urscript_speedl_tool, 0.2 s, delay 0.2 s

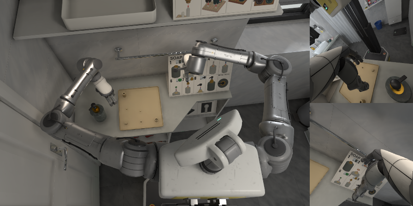R 162 1027 664, 0 100 0, 0 0 100, 104, tips 9 -10 133, 25 112 135, 7 113 135, -11 113 131. L -275 1142 545, -1 100 -4, -77 1 64, 71, tips 11 -7 134, 25 -95 135, 7 -95 135, -11 -44 71. Camera 1388, 0 91 41, 100 0 0

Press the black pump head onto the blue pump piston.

speedl(in_tool([-0.001, 0.000, 0.000, 0.00, 0.00, 0.00]), a=5) # right
rq_move(0) # right
set_thumb([0.000, 0.000, 0.000]) # right
set_index([0.000, 0.000, 0.000]) # right
set_middle([0.000, 0.000, 0.000]) # right
set_ring([0.000, 0.000, 0.000]) # right
speedl(in_tool([0.002, -0.010, -0.003, 0.00, 0.00, 0.00]), a=5) # left
rq_move(80) # left
set_thumb([0.000, 0.000, 0.000]) # left
set_index([0.000, 0.000, 0.000]) # left
set_middle([0.000, 0.000, 0.000]) # left
set_ring([0.000, 0.000, 0.000]) # left
